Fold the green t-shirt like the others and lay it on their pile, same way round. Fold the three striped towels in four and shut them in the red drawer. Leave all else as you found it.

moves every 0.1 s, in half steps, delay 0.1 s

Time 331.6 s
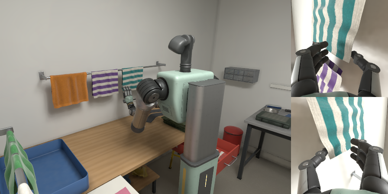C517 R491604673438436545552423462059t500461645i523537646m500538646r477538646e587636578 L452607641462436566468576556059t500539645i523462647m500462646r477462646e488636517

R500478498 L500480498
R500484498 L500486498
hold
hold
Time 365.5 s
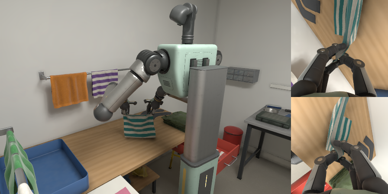C517 R509633564466587536473454585000t500501642i523493643m500514650r477488639e607611552 L461634567500586552491551415000t500499642i523507643m500488650r477511640e447587458

R504544466488500492500 L498542464486502500500
R504538470490498492500 L498536470488500502500
R504530476492498494500 L498530476490500502500
R506518486494500496500 L498518484
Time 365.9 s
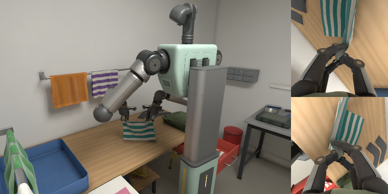C517 R509643557471592528471464588000t500501642i523493643m500514650r477488639e606611549 L460643560500590543490543410000t500499642i523507643m500488650r477511640e448587455

hold
Rm500472487
hold
hold
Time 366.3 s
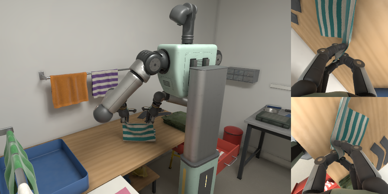C517 R509645555473593526470467590000t500501642i523494644m500514650r477488639e605611547 L460646558500591541490541409000t500499642i523507643m500488650r477511640e448587455

hold
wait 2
R506502512500500498500 L500500510498500502500
R508504524 L500500522494502502500
R508506532498502498500 L502502530494502502500e487500550
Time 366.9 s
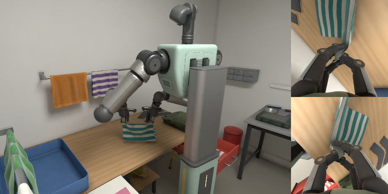C517 R509646557473593526471467590000t500501642i523494644m500514650r477488639e605611547 L460646559500592540490540409000t500499642i523507643m500488650r477511640e448588456

R510508538496502498500 L502502532494502502500e479490550
R510508538496502496500 L500504532492502502500e479488558
R508510538496502496500 L502506534490502502500e481488564
R509514542496502496500 L502510538490502502500e483486568
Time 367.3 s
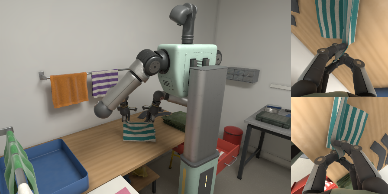C517 R510647565476594523472470591000t500501642i523494644m500514650r477488639e605612544 L461647566500594535488535407000t500499642i523507643m500488650r477511640e445587467

R511516544496502496500 L501512540490502502500e487486568
R509518544496504496500 L501514542490500502500e489484568
R509522544494504494500 L503516542490502502500e493482570
R509524542492504490500 L501520542490502502500e497482568
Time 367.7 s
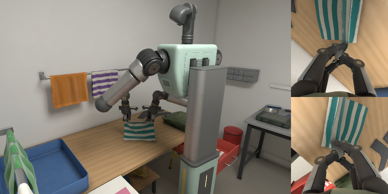C517 R510651574479596520474474593000t500501642i523494644m500514650r477488639e603612543 L462651575500596528487528405000t500499642i523507643m500488650r477511640e443584482

R509528540492504490500 L499524540490500504500e501484568
R506532538492504490500 L499528540490498504500e511492564
R506534538490504490500 L499532542492500502500
R508536536492504490500 L499534540492500502500
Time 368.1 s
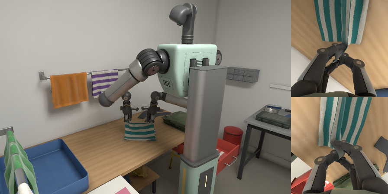C517 R511658583486598514475483595000t500501642i523494643m500514651r477488639e596611542 L463657584499598521486521403000t500499642i523507643m500488650r477511640e444581496

R508538534492504490500 L498538536492500502500
R508540532492504490500 L496540534494500502500
R506542530494502492500 L496542530496500502500
R508544526494502492500 L496540526496500502500
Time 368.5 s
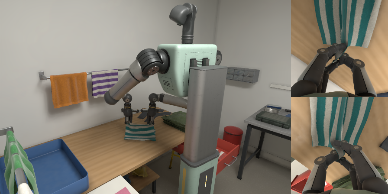C517 R511666590492599507477491597000t500502642i523494643m500514651r477488639e591610546 L463666592499599516486516402000t500498642i523507643m500488650r477511640e450582507

R508542524494502492500 L496542524
R508540520494502494500 L496540522498500502500
R508538518496502494500 L496538516
R508536516496502494500 L496536514
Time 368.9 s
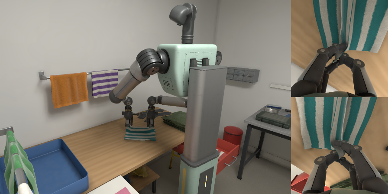C517 R511675595497600503479497598000t500502642i523494643m500514651r477488639e589609554 L464675598499599514486513402000t500498642i523507643m500488650r477511640e455582515

R508534514 L496534512
R508532510498500496500 L494530510500500504500
R508526508498500496500 L494524506
R508514504498500498500 L496514502
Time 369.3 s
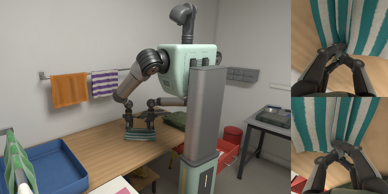C517 R512682598499600500480499598000t500502642i523494643m500514651r477488639e588607559 L464683600498599513486513402000t500498642i523507643m500488650r477511640e460583519

hold
hold
hold
hold
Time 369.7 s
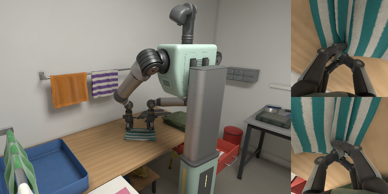C517 R512683598499600500481500598000t500502642i523493643m500514651r477488639e587606560 L464684601498599514486513402000t500498642i523507643m500488650r477511640e462583521

R508502506 L494498504
R508502512 L496498510
R510502514 L496498512
R510502514t500520486r500501500 L496498512t500481486m500526488
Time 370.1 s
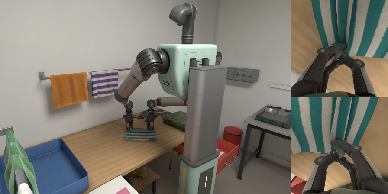C517 R512684600499600500481500598000t500502642i523493643m500514651r477488639e587606561 L464684603498599514486513402000t500498642i523507643m500488650r477511640e463583522

R508500512t500511492i500500498m500479490r500507503 L494498510t500489492i500500499m500519491r500493502
R508500510t500503499i500504501m500483494r500511505 L494496508t500498499i500495502m500514495r500490505
R508500512t500491503i500512503m500492496r500518507 L494496508t500510503i500487503m500506496r500483506
R506500516i500509503m500490496r500512505e494492522 L496498512t500508503i500490503m500508496r500488505
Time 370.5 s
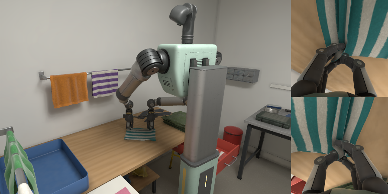C517 R512684602500600500480500598000t500501642i523498644m500514650r477495643e586605563 L464684605497599514486513402000t500499642i523503644m500487650r477504643e465581525

R504498520504500502500t500487503i500512502m500492495r500511503e500492524 L500498518504500502500t500512504i500488502m500506496r500487504
R504498524506500504500t500491503i500505501m500490495r500504501 L502498524508500502500i500495501m500507496r500496502
R504496528508500506500t500490502i500505501m500495496r500506501 L504496528510500502500t500510501i500495500m500503496r500495500
R504496532508500506500t500489501i500505500m500501497r500508500 L504494532510500502500t500512501i500494500m500497498r500494500
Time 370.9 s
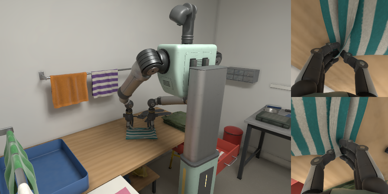C517 R513684607498600503480497598000t500489645i523508647m500507646r477506646e587604566 L463684610496598517486516402001t500511646i523492647m500493646r477492647e467580528

R502492534508500506500t500486500i500508500m500508498r500510500 L504492534512500504500t500513499i500491500m500490499r500491499
R504488534510500508500t500500499i500501500m500504501r500502500 L502488532512500504500t500500499i500499500m500496501r500498500
R502474528510500508500t500502499i500502500m500506502r500502500 L504474524512500502500t500498499i500498500m500495502r500498500
R502458518508500506500t500502499i500504500m500506502r500503500 L502456518510500502500t500499500i500497500m500495502r500497500
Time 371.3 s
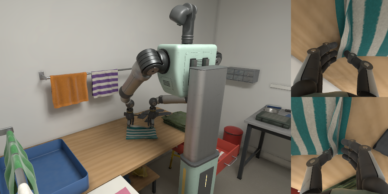C517 R514682615493599510481489598013t500480646i523513647m500511645r477513647e592604570 L464682618495597525486524404015t500520645i523486647m500487645r477486647e469580530

R500438504506500506500t500496499i500508499m500509501r500508500 L500440504508500502500t500504500i500492500m500492501r500492500
R500428490t500500499i500502500m500503501r500502500 L500426492t500501500i500498500m500498500r500498500
R498424478t500497500i500503500m500503500r500504500 L500424476t500503500i500496500m500497500r500496500
R498434472t500495500i500505500m500505500r500505500 L500434472502500500500t500505500i500495500m500495500r500495500
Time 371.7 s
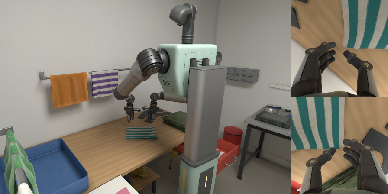C517 R514668616490599514481485597020t500481645i523518646m500518646r477517646e593606566 L464668619493595530485529405021t500520645i523482647m500482646r477482647e461580524

R500460482t500491500i500509500m500509500r500509500 L500460480t500509500i500491500m500491500r500491500
R502486494t500489500i500511500m500511500r500511500 Lt500511500i500489500m500489500r500489500
Rt500488500i500512500m500512500r500512500 Lt500512500i500488500m500488500r500488500
Rt500487500i500512500m500512500r500512500 Lt500512500i500488500m500488500r500488500
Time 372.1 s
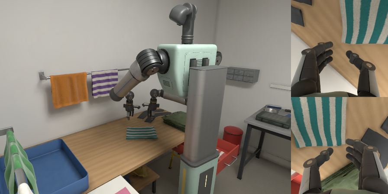C517 R513661613490599514481485597037t500472645i523526647m500527646r477527647e589607558 L464661615494595531485530406038t500528645i523473647m500473647r477473647e456580519

Rt500490500i500510500m500510500r500510500 Lt500510500i500491500m500491500r500491500
Rt500493500m500506500 L502496496
Rr500503500
R500498496502498500500i500501500 L500498494500502500500r500499500
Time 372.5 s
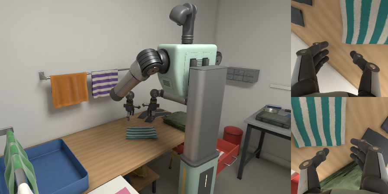C517 R513661613490599513481485597058t500462645i523537647m500537646r477537647e589607558 L464661616494595531485530406058t500539645i523463647m500463647r477463647e456580519

R498498498500490500500t500498500i500501500m500501500r500501500 L500500488498508502500i500499500m500499500r500499500
R496498498500484500500t500498500i500502500m500502500r500502500 L502500478496514502500t500502500i500498500m500498500r500498500
R492500496500480498500 L500498472496518502500
R492500496500478498500t500498500m500502500 L500498468496520502500
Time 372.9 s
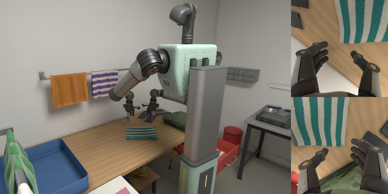C517 R512661613489599513473484595061t500460645i523538647m500538646r477538647e588607559 L464662612495595530478528406061t500540645i523462647m500462647r477462647e455580517

R490500496498476498500t500498500i500502500r500502500 L502498464496522502500i500499500m500499500r500499500
R490500496498472498500t500498500m500502500e478488522 L502500462496524502500t500502500i500498500m500498500r500498500
R488500496500470496500t500498500i500502500m500502500r500502500 L504500462496526502500
R488502496500468496500t500498500 L506500462494528502500m500498500
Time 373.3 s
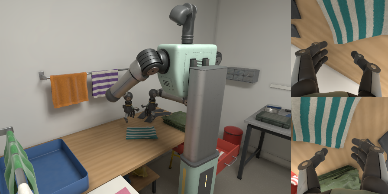C517 R510662612489599510454486588064t500458645i523540647m500540646r477540647e585606561 L463662605498596527461525411063t500541645i523460647m500460647r477460647e451580513

R486502496498466498500t500498500i500502500m500502500r500502500 L507502460494530504500t500502500i500498500m500498500r500498500
R484502496498466498500t500498500 L509502460494532504500i500498500m500498500
R484504496498464496500t500497500i500503500m500503500r500503500 L513502460494532504500t500503500i500497500m500498500r500497500
R484504496498464496500t500498500i500502500m500502500r500502500e480486520 L518502466494532504500i500498500r500498500
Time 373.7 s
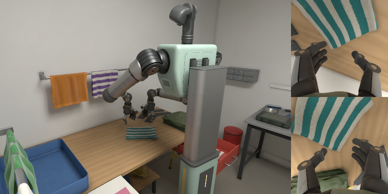C517 R506663611490599506433488573067t500457645i523542647m500542646r477542647e582603566 L465663596501597523441520422067t500543645i523458647m500458647r477458647e447579508

R484504496498466498500t500497500i500503500m500503500r500503500e482486516 L520504470492532502500t500503500i500497500m500497500r500497500
R482506494500466498500t500498500 L524504472492532502500i500498500m500498500r500498500
R482508496500468498500t500497500i500503500m500503500r500503500 L528506474494532504500t500503500i500498500m500497500r500498500
R484510496498470498500t500498500i500501500m500501500r500501500 L530508476494532504500i500498500r500498500
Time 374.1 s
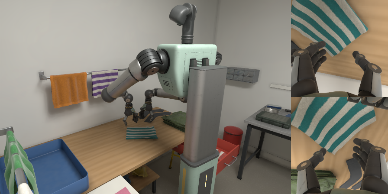C517 R502665611491600503416491553072t500454645i523544647m500544646r477544647e578600570 L469664589504598518423514438072t500545645i523456647m500456647r477456647e446578507

R482510496498472498500t500497500i500502500m500502500r500502500 L530510476494532504500t500503500i500498500m500497500r500498500
R482512496500472498500t500498500 L532512476494530502500i500498500r500498500
R482514496500472498500t500498500i500503500m500502500r500503500 L534514476494528502500t500502500i500498500m500498500r500498500
R484514498500474498500i500502500r500502500 L534516476496528502500t500502500i500498500m500498500r500498500
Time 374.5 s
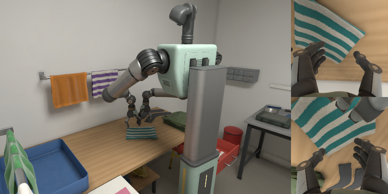C517 R497668610493600500406493533076t500452645i523546647m500546646r477546647e574596576 L475667584505599512410510457077t500548645i523454647m500454647r477454647e446578507

R484514498498474498500t500498500i500502500m500502500r500502500 L534516478496526504500i500498500m500498500r500498500
R484514496498474498500 L534516478494526504500t500502500i500498500r500498500
R484514496500478500500t500498500i500502500m500502500r500502500 L534516482494524502500i500498500m500498500r500498500
R486514496500480500500 L532516482496522502500t500502500
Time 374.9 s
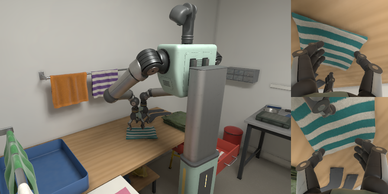C517 R493672610495600498401495514080t500451645i523548647m500548646r477548647e569590580 L482671579504600508403506476080t500549645i523452647m500452647r477452647e448580509

R488512498500480498500t500498500i500502500m500502500r500502500 L530514482496520502500i500498500r500498500
R488510498500482498500 L528514484496518502500t500502500m500499500
R490510496500484500500t500498500m500502500 L524512488498516502500m500499500
R492508498500488500500 L522510490498514502500
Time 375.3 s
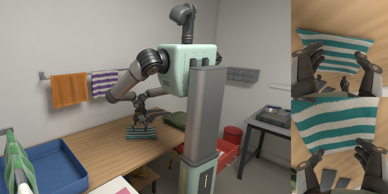C517 R490675610496600497400496499083t500449645i523550647m500549646r477550647e564586582 L488675576504600504400504491083t500551645i523450647m500451647r477450647e451581510

R498504498500494500500 Lm500499500
R502498498500498500500 L504500498500502500500
hold
L502498498
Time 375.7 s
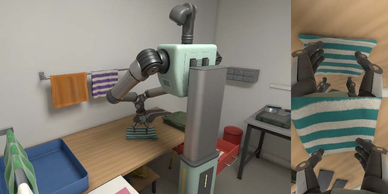C517 R489676610497600497400497495085t500448645i523550647m500550647r477550647e562584582 L490676575503600504400503496084t500552646i523450647m500450647r477450647e452582511

hold
hold
R504498498
L504498500
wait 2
R504500500 L502500498
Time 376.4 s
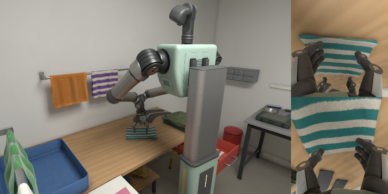C517 R489676610497600497400496495085t500448645i523550647m500550647r477550647e562584582 L491676575503600504400503496084t500552646i523450647m500450647r477450647e452582511

R504510500 L502512498
R504520498 L502522498
R502526498 L502526498
R502526498 L502526498
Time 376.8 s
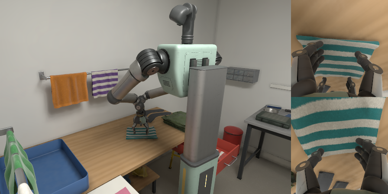C517 R489679610497600497400497495085t500448645i523550647m500550647r477550647e561584582 L491679575503600504400503496084t500552646i523450647m500450647r477450647e453583511

R504526498 L502528500
R504524498 L502524500
R504512498 L502514498
hold
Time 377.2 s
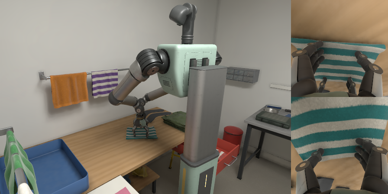C517 R489685610497600497400497495085t500448645i523550647m500550647r477550647e558582581 L491685575503600503400503496084t500552646i523450647m500450647r477450647e455585511

hold
hold
R502502498 L502502500
R502506498 L502506500
R502506498 L502508498
